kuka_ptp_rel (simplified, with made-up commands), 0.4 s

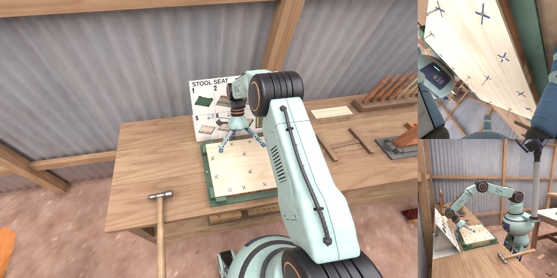R joints 2 63 66 -1 82 59, 474 -18 846, -59 1 -81, 40 -87 -30, 142, tips 0 -109 127, 96 55 129, -95 55 129. Torso joints 309. Base. Head -10 54. Camera 41 198 1551, 58 -10 -81, -17 -99 0

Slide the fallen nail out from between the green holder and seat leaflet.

PTP_REL {A1 0.00, A2 0.44, A3 -0.32, A4 0.00, A5 -0.12, A6 0.00}
